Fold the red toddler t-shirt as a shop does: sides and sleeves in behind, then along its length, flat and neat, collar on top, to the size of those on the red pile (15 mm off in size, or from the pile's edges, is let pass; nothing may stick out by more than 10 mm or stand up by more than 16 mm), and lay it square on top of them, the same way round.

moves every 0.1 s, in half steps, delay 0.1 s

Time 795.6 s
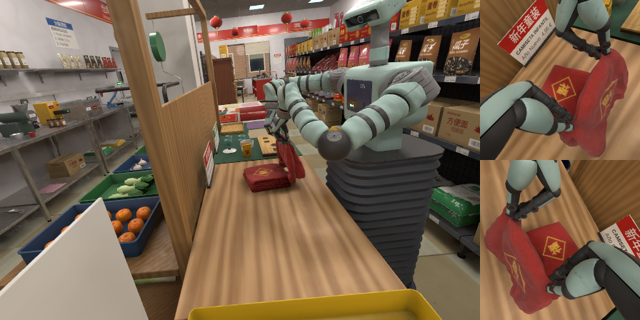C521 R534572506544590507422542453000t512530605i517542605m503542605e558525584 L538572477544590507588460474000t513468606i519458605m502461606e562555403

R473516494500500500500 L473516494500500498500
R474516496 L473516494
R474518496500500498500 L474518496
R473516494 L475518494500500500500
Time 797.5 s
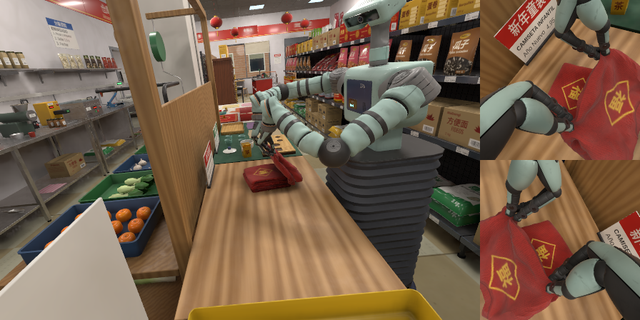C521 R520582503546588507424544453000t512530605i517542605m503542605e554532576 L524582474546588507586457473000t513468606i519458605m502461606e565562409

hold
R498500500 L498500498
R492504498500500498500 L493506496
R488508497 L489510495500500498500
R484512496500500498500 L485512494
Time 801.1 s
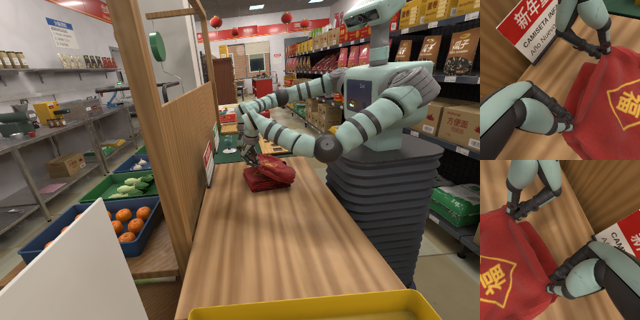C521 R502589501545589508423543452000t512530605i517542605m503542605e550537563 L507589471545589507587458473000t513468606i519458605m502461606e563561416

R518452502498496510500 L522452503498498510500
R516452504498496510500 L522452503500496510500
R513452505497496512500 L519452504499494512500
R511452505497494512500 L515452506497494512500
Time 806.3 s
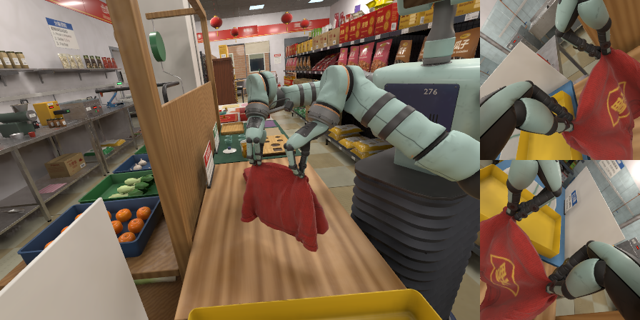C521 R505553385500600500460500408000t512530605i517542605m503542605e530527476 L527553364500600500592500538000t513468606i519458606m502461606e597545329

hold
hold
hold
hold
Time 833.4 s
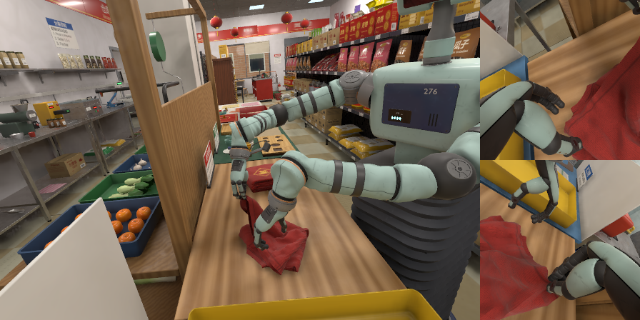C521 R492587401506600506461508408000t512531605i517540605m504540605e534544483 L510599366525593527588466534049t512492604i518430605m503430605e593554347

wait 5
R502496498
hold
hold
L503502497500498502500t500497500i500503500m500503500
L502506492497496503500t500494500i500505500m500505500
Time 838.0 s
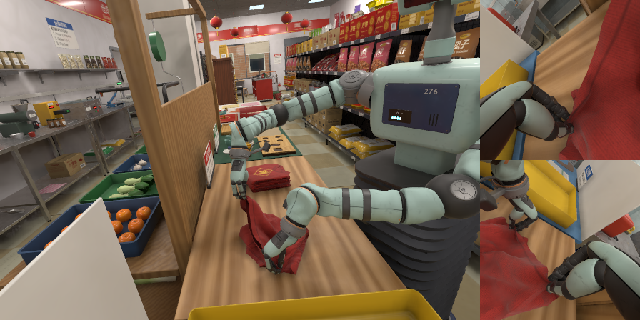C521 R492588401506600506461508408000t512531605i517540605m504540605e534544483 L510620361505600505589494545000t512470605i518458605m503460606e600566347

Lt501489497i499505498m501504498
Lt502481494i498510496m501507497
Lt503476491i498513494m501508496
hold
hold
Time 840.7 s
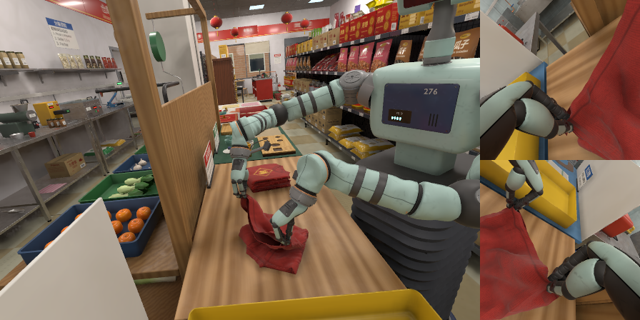C521 R492587402506600506461508408000t512531605i517540605m504540605e534544484 L518598365506600506591492540000t512468605i517459605m502462606e604565339

R512490511 L527462518500502500500
R513488513498500502500 L528462521e502500492
R515486516 L529462519e501500494
R517486516 L530464521500500502500e502502500
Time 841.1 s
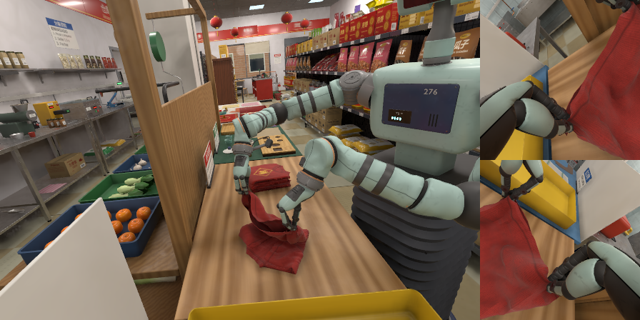C521 R495585404505600505461506408000t512531605i517540605m504540605e534544489 L524590369506600506592492539000t512468605i517459605m502462606e604566338

R518484519500500502500 L532464524
R522482519497500503500 L533468526497500503500
R524484522 L535470528495500503500
R525486524498500502500 L535476528495500503500e498498502
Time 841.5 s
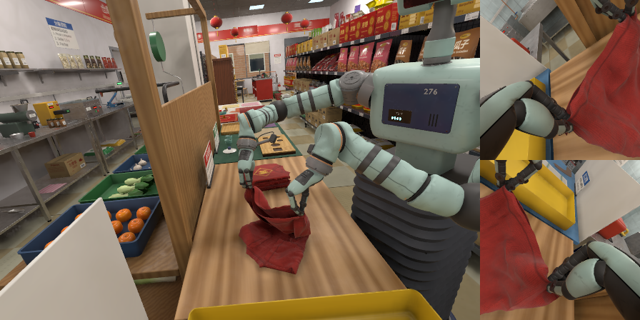C521 R498582409503600504461504408000t512531605i517540605m504540605e536542495 L530584375503600504592495539000t512468605i517459605m502462606e605568339

R527488525498500502500 L535480528497500503500e496490491
R529490527498500502500 L536484531498500502500e497494497
R528490529498500502500 L536486531498500502500e494494501
R530492529 L536488533e492488498
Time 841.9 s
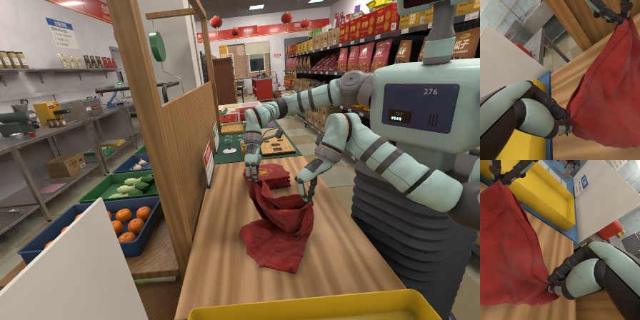C521 R504580415501600501461502408000t511531605i517539604m504540605e539540504 L537581382501600502592499539000t512468605i517459605m502462606e604566338

R532494530500500502500i498487494 L537492535498500502500e493492503
R534494532498500502500 L537492535e493490505
R534496532498500502500 L538494533498500502500e489486502
R534500532498500502500 L536498533e489490504
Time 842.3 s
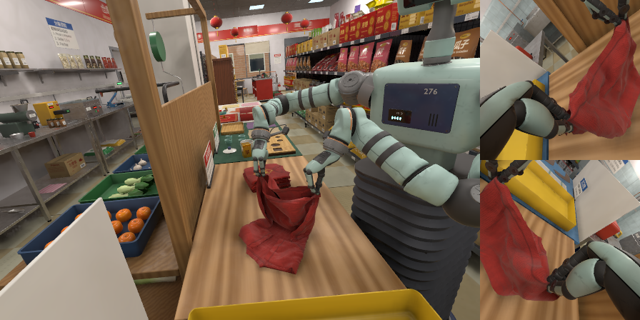C521 R510580422500600500461500408000t511531605i518538604m504540605e543538513 L545580389499600500592501539000t512468605i517459605m502462606e602564339

R534504530498500502500 L536502533498502502500e488488506
R534506532498498502500 L535504535e485478503
R536508533498498502500 L533508534498500502500e481470502
R534512530498500502500 L532510530498500502500e479468501
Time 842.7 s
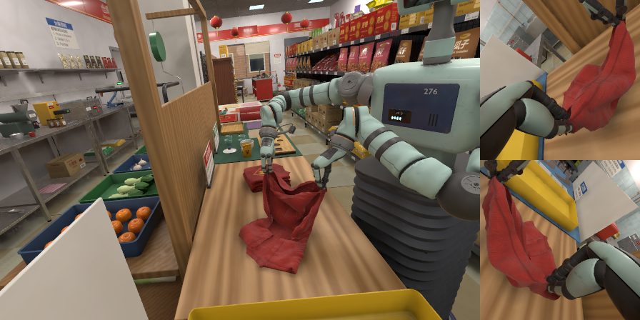C521 R518582430498600497461497408000t511531605i518538604m504540605e549536522 L553582398497600497592503539000t512468605i517459605m502462606e599560340

R529512527498500502500 L529510527498500502500e479468501
R522508521500500502500 L524508520500500502500e483472504
R517504514500500502500 L517504514e489480504
R511502507 L509502506500500500500
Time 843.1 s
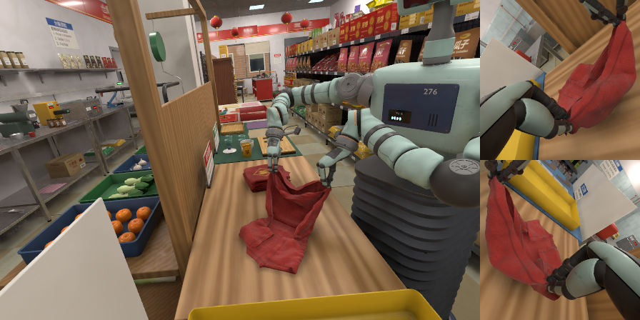C521 R522584434497600496461495408000t511531605i518538604m504540605e554534527 L557584402496600496592505539000t512468605i517459605m502462606e595554340

hold
hold
hold
hold
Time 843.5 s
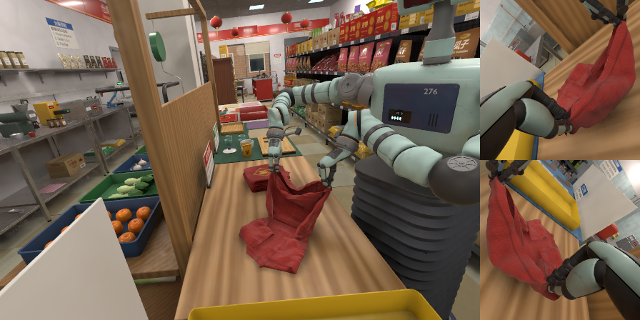C521 R522584435497600496461495408000t511531605i518538604m504540605e554534527 L557584402496600496592505539000t512468605i517459605m502462606e595553340

hold
hold
hold
hold
hold
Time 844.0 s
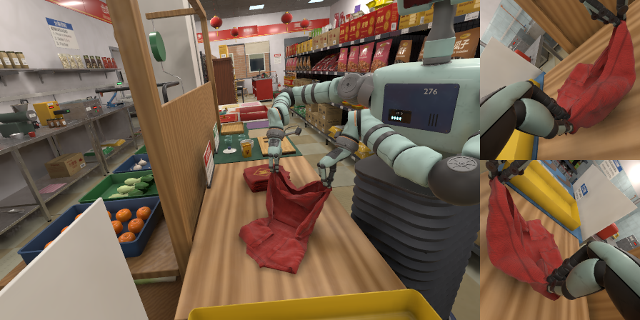C521 R522584435497600496461495408000t511531605i518538604m504540605e554534527 L557584402496600496592505539000t512468605i517459605m502462606e595553340

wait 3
R507500504 L509500504500502500500e498496502
R512504509 L514504509500506500500e496490501
R517510516 L519508515500508500500e494488501
R522514519 L522512519500510500500e497500505
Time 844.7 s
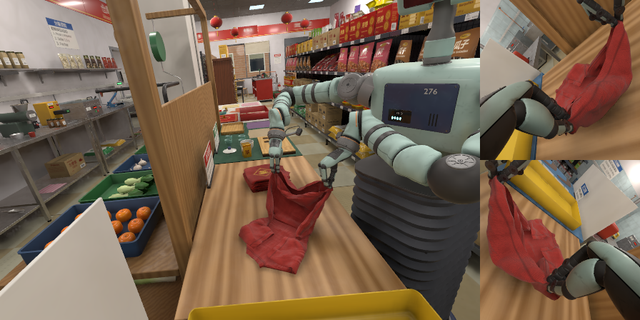C521 R524586437497600496461495408000t511531605i518538604m504540605e556533529 L559586404496600496593505535000t512468605i517459605m502462606e594552340

R526518522 L525518524500512500500e502514509
R526522522498500502500 L525520524500514500500
R526524522 L526522522500514498500
R524524522 L526524522500512498500
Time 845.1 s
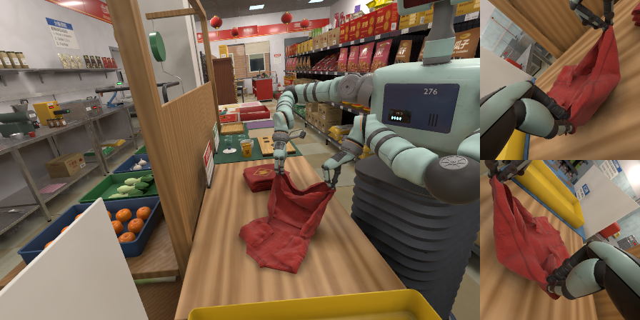C521 R529591442496600495461494408000t511531605i518538604m504540605e560531533 L564591409497600496597504526000t512468605i517459605m502462606e595555343

R522524521 L524526522500512500500
R522526519500500502500 L522526519500512500500
R522526519 L521526517500510500500
R522528519498502502500 L520528519498510502500
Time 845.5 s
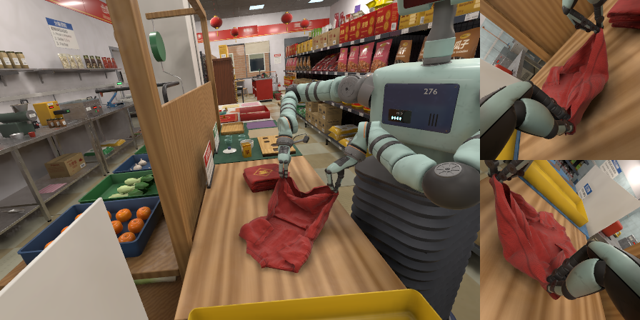C521 R533598446495600495461493408000t511531605i518538604m504540605e564531536 L568597414496600496598504518000t512468605i517459605m502462606e597559345

R520530519497502503500 L520530519498512502500e513528513
R519532517497500503500 L519532517498510502500
R517532514497500503500 L519534515498508502500
R517532514497500503500 L517534514500506502500
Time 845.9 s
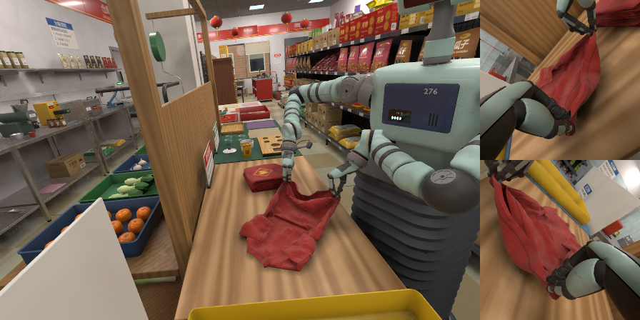C521 R537605450493599492461490409000t511531605i518538604m504540605e569535539 L572605418495600494599506510000t512468605i517459605m502462606e599564348

R515534514 L515534514500502502500
R514534511498500502500 L514534511498500502500
R512532509 L512532509
R511528507500500502500 L511528507500500502500
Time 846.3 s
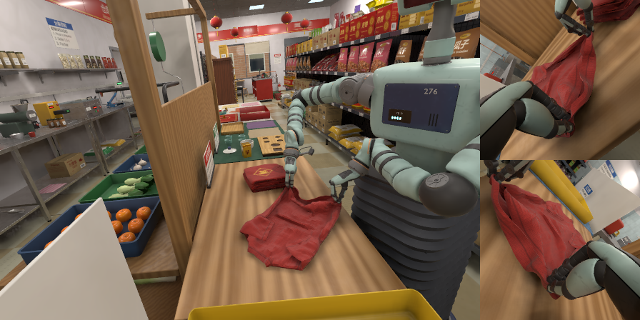C521 R539613453492599490461488409000t511531605i518538604m504540605e573540540 L574613420494600493599507509000t512468605i517459605m502462606e601568351

R507520504500500502500 L509522504
R504512501 L506516501
R504506501 L504506501
hold
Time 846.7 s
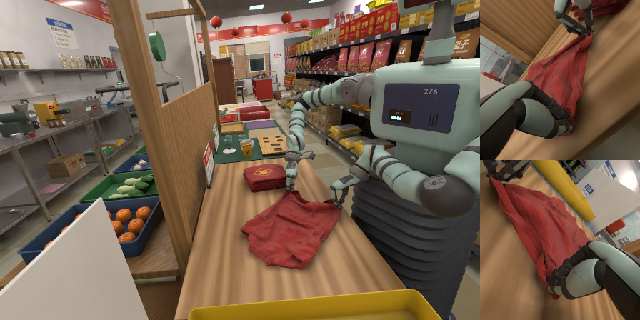C521 R540617454491599490461487409000t511531605i518538604m504540605e575543541 L575617421493600493599507509000t512468605i517459605m502462606e602569351

hold
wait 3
R500492500 L502494498
R500490502502500500500 L505490497500502500500e495492497
R497486503502500498500 L508488494500502498500e495492493
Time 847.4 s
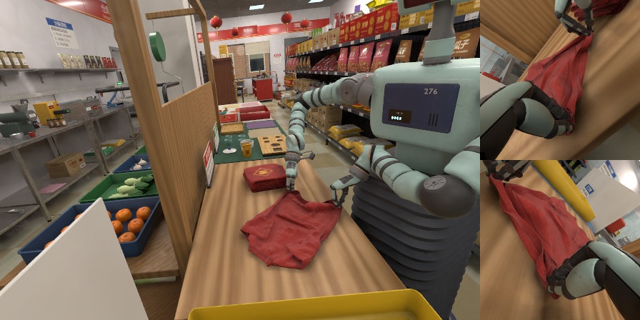C521 R540616454491599490461488409000t511532605i518538604m504540605e575542541 L575616421493600493599507508000t512468605i517459605m502462606e601569351

R494484507502500498500 L510488492502500498500e500496490
R494488509503498497500 L512490491502500498500
R493494511 L515492489502500498500
R491496512502500498500 L514496491502500498500
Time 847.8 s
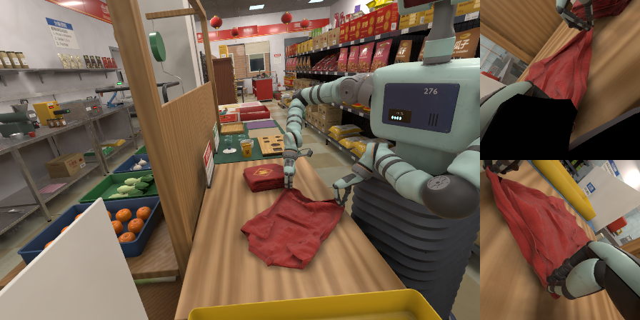C521 R538615456493599492462490408000t511532605i518538604m504540605e572537540 L577615419495600495600506508000t512468605i517459605m502462606e602568348

R493498513 L516498491502500498500
R496498509 L514500493500500498500
R499498506502500498500 L510500494
R499498504 L507500497
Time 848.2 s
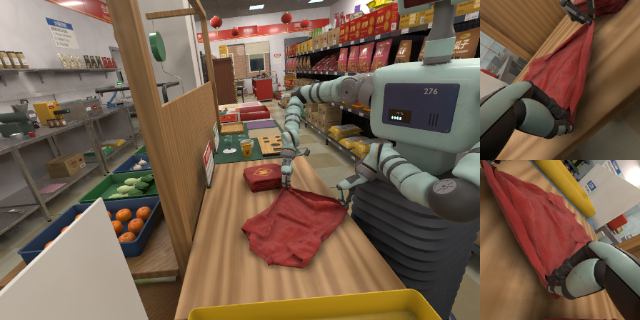C521 R536615458494600493462492408000t511532605i518538604m504540605e571534540 L580615418496600495600504508000t512468605i517459605m502462606e603569347

hold
hold
hold
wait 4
R504500499500500502500t503519492i498491495m500495497 Lt503481492i499511495m502504497
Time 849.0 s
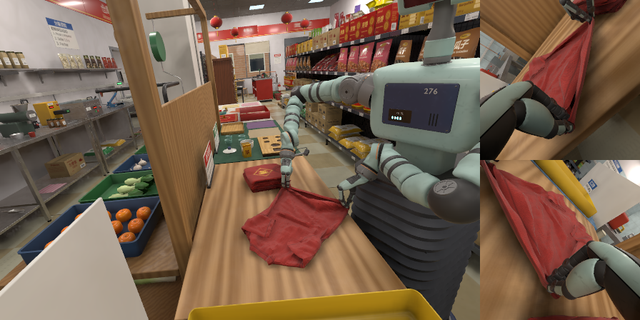C521 R536615459494600494461492408000t511532605i518538604m504540605e570534540 L580615418496600495600504508000t512468605i517459605m502462606e603569347

R506502499498500502500t502509496i499501499m500503499 L502496498502500500500t502491496i500502498m501497498
R506502501498500502500t502496499i500515502m500512500 L502496498502500498500t501503499i501491500m500486501
R506502501t502491500i501517502m500513500 Lt501508500i502486501m500487500
R508504502498502502500t503489501i500515500m500512500 L500496498502500498500t501510500i502488500m501486500
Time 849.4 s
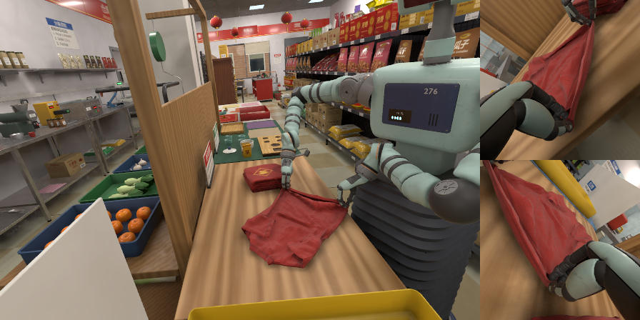C521 R537616459493599493462490408008t512530604i518550606m504550605e572535540 L580615418497600496600503508006t512470604i517451605m503451606e603569346

R507506504497502503500t501493500i500507499m500506500 Li501494500m501494500
R505504503i500501499m500502500 Lt500503500
Ri500499500
R502498498 Li500501500
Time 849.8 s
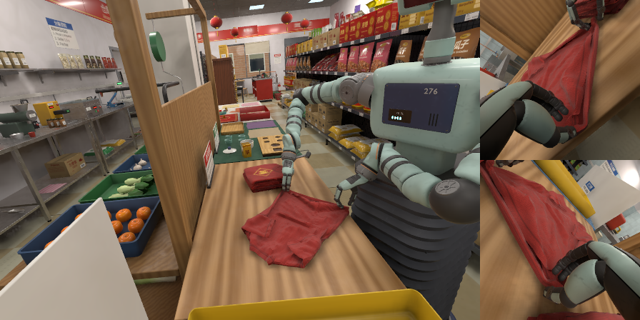C521 R537618460492599491461489409020t513523604i518555605m504556605e574537541 L580615418497600497600503508019t513476604i518445605m504445606e603569346

R502498498t499500500 Lt500499500
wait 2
R506486501 L502486500502500498500
R508472502500500498500 L502474502505500497500
R506460501503498497500 L500462502505498497500e490490498
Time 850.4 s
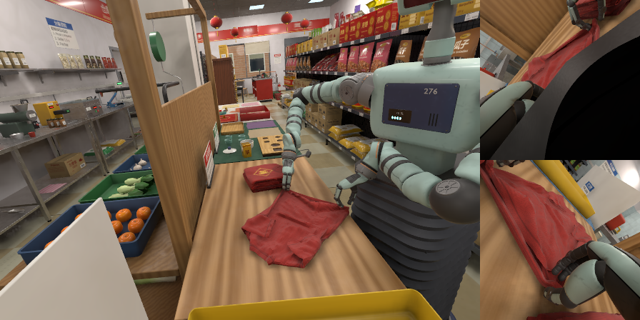C521 R538615460492599491461489409020t512523604i518555605m504556605e574534542 L580612418499600499600501508017t513476604i518446605m504445606e603568345

R503450497505498495500 L494454499505496497500e488486499
R496442483508500492500 L483448492503494495500
R488440471510500492500 L475448484503492495500
R484452463510500492500 L468458478503490497500
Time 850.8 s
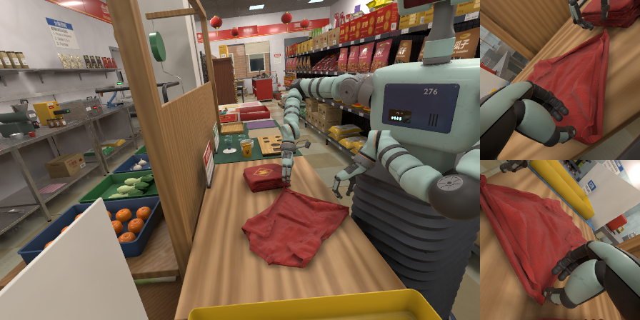C521 R536603456498600498461498408020t512523604i518555605m504556605e568524539 L575601416503600503599497514017t513476604i518446605m504445606e600565344

R481466459508500494500 L467472476502488498500
R478476454505500495500 L464482471502488498500
R477480450503500495500 L462486469502488498500
R473484447503500497500 L459488466500488498500
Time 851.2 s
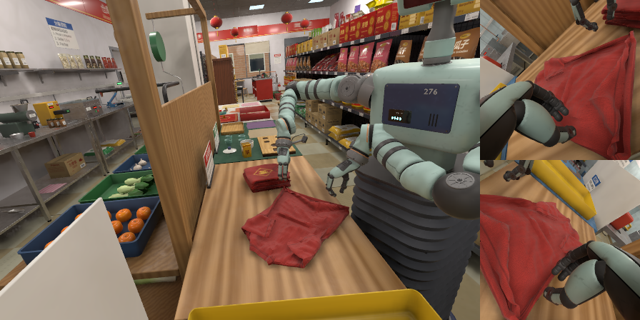C521 R532599447502600502461503408020t512523604i518555605m504556605e561530534 L568598411504600504598495521017t513476604i518446605m504445606e600562340

R470486442502500498500 L458488462500488498500
R469488439502500498500 L458490460502488498500
R467488439502500498500 L456492457502490498500
R467490439502500498500 L455494455500490500500
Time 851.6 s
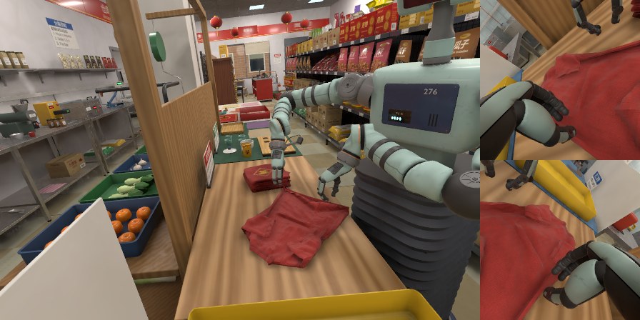C521 R523596433505600504461506408020t512523604i518555605m504556605e552540524 L556596401506600506595493531017t513476604i518446605m504445606e601559335

R467492439502500498500 L456494457500490500500
R466492441 L456494457500492500500
R468494443502500500500 L456494457500494500500
R467496445 L458498458500496500500
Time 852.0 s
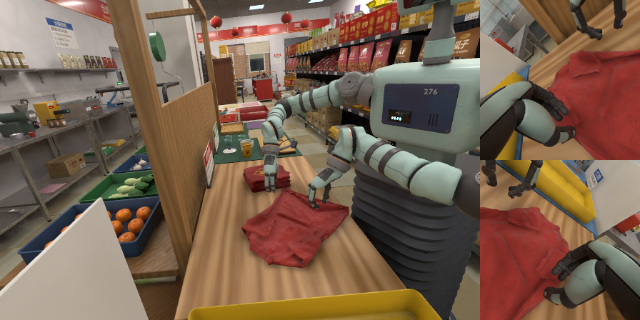C521 R515596420506600506462508408020t512523604i518555605m504556605e544545510 L546596391506600506593492536017t513476604i518446605m504445606e601556332

R469498446 L458498458502498500500
R469500446500500500500 L458500458502498500500
R469502446 L458502458500496500500
R469504446 L458506458
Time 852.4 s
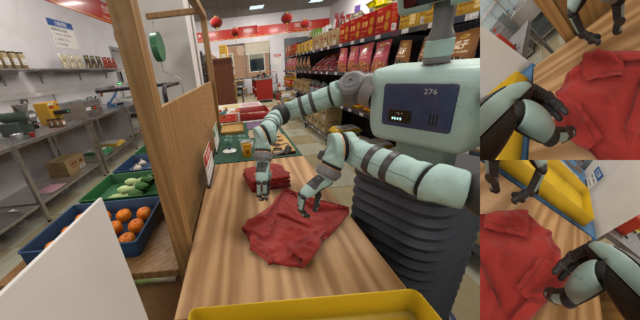C521 R509596410507600507462509408020t512523604i518555605m504556605e538548497 L537596383507599507592491538017t513476604i518446605m504445606e602555329

R467506447500502500500 L458508458500498500500
R467508447 L459508456
R469510448 L461510456502498500500
R470510452 L464510459
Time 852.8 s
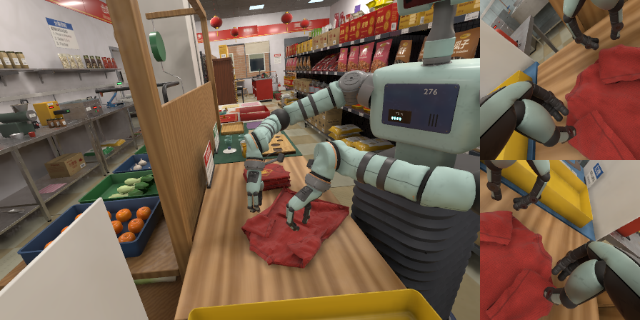C521 R500599397508599507461509408020t512523604i518555605m504556605e536551484 L527599373508599508591490539017t513476604i518446605m504445606e602554329

R474510459 L467510464
R480508469500500502500 L474508471
R486504478 L484504482
R494500488 L494500490
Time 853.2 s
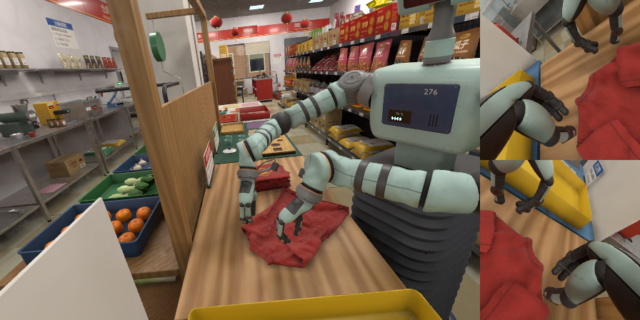C521 R496601391507599507461509408020t512523604i518555605m504556605e535552474 L521601367507599508592490539017t513476604i518446605m504445606e601554329

hold
hold
hold
hold
hold
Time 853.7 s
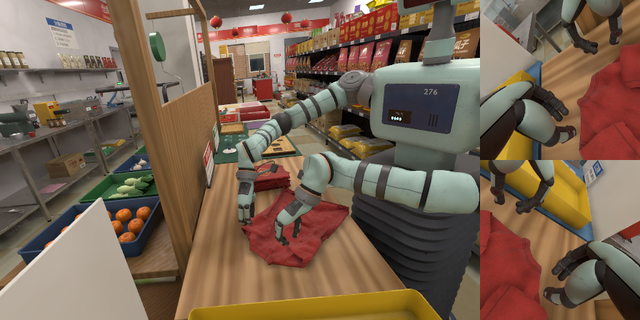C521 R496602390507600507461509408020t512523604i518555605m504556605e535552473 L521602367507599508592490539017t513476604i518446605m504445606e601554329

R500498500
hold
R502496500
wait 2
L502498500
R502510500e501520494 L502510500e500526508
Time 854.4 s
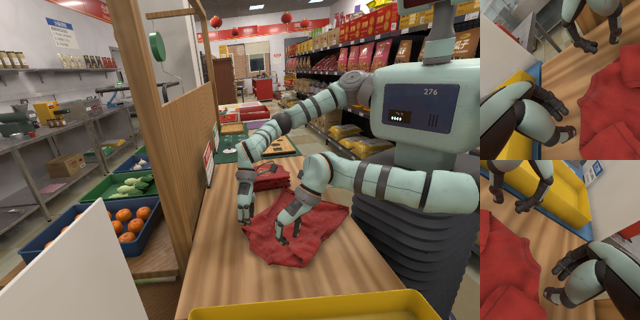C521 R495602390507600507461509408020t512523604i518555605m504556605e535552473 L521602367507599508592490539017t513476604i518446605m504445606e601554329

R502528500e499542494 L502528500e503564513
R504542499e495556497 L502540500e505588515
R502540498500500500500e492554498 L502540500500500500500e504594519
R500528500e490546500 L500530498e505586522
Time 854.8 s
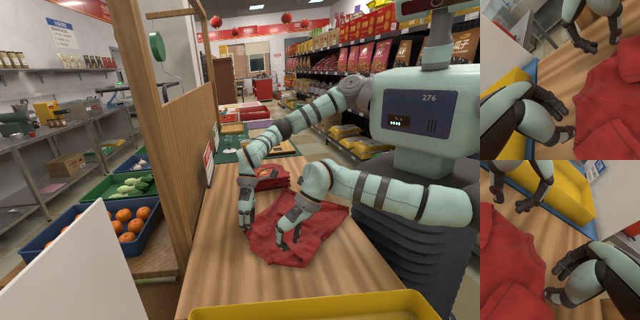C521 R496609390507600507461509408020t512523604i518555605m504556605e535562473 L521609367507599509592490539017t513476604i518446605m504445606e603571333

R502508500e494526501 Le506566528
Re498508498 Le506536526
hold
R506496501
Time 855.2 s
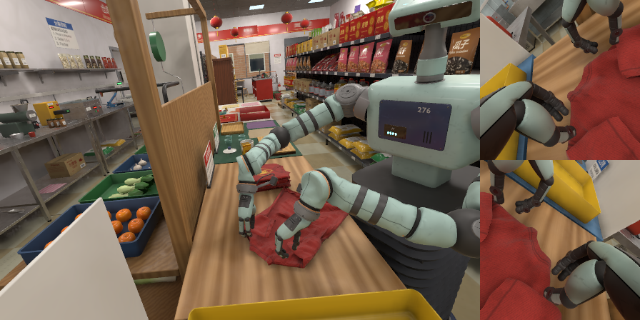C521 R495612390507600507461509408020t512523604i518555605m504556605e534565474 L521612367507599509592490539017t513476604i518446605m504445606e604580337

hold
Rt500499500i500501500 Li500501500m500501500
R500502498500500502500t500504500i500497500m500496500 L502500500498500502500t500499500
R502506498 L502506500t500494499i499504499m500503499
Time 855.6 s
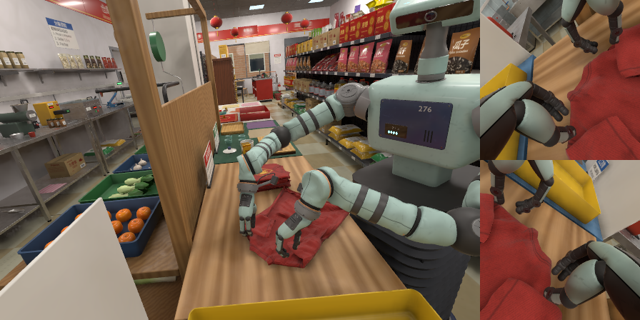C521 R495612390507600507461509408020t512523604i518555605m504556605e534566474 L521612367507599508592490539017t513476604i518446605m504446606e604580337

R504512499497500503500 L500512500497500503500t500498500i500502500m500502500
R502518498495500505500 L500518500494500507500t500496499i500503499m500502499
R502522498494500507500t501507498i500495499m500497499 L500522500492500506500t501490497i500507498m500504499
R503522497494500507500t500499500i499500500m500499500 L498522502492502506500t500498500i500501500m500501500
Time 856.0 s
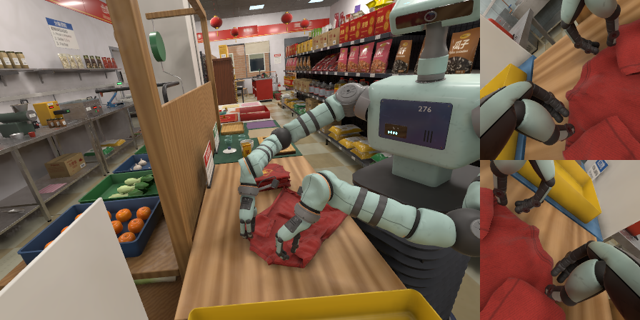C521 R495616390503600504461505408011t513528604i518551605m504551605e536569475 L520616367504600504592495539007t513470603i518451604m504449605e605581337

R503520497495500505500t501506499i500496499m500497499 L498520502492502506500t500495498i500503499m500502499
R503514497495500505500t501511497i499493498m500496499 L500514500495500505500t499506502i500496502m500498501
R502508498t501513495i500491497m500495498 L502508500i500496501
Rt501508497i500494498
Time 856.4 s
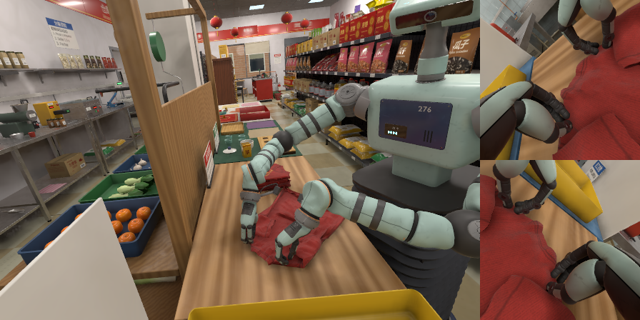C521 R495620389500600501461501408000t514535602i517546603m504548604e537572475 L519620367500600500592500539006t513469603i518451605m504449605e605583338

Rt500501500i500499500m500499500
Rt500497502i500501501m500501501
Rt500495502i500502501
Rm500501501
hold
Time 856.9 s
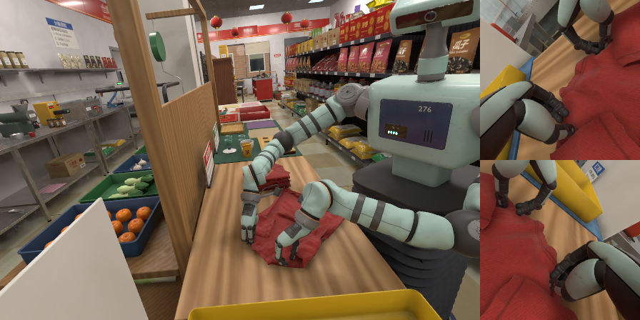C521 R495620389500600500461500408000t513534603i518546604m504547604e537572475 L519620367500600500592500539011t512472604i518448605m504448605e605583338

Rt500498501
Rt500498501
R502498500t500498501 L502498498
R498498502t500498501i500502501 L501498496
R493498503 L501498494500500502500
R491498504 L500498492
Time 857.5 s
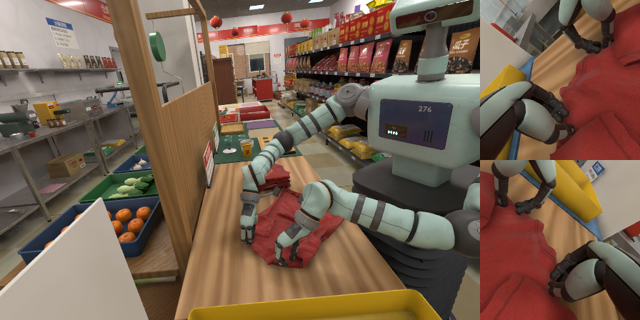C521 R494620389500600500461500408004t513531604i518547605m504547605e537571475 L519620367500600500592500539011t512472604i518448605m504448605e606583338

R489498504498500500500 L498498491
R485498503 L498498489
R483498502 L497498487t500501500
R484500498 L495500487
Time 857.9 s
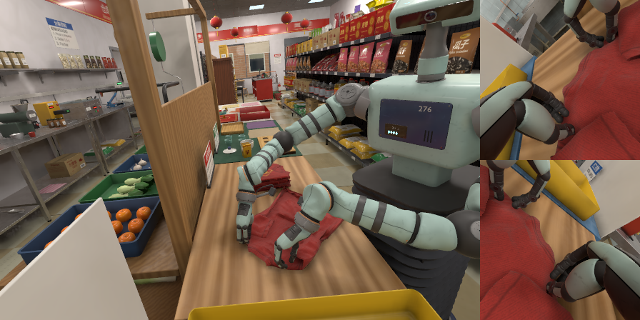C521 R491620390500600499461500408004t513531604i518548605m504547605e537571474 L518620364500600500592500539012t513473604i518448605m504448605e606582337

R484500496 L495500487
R482500496 L495498487t500501500m499500500
R482500496 L493500486
R484500496 L491500486
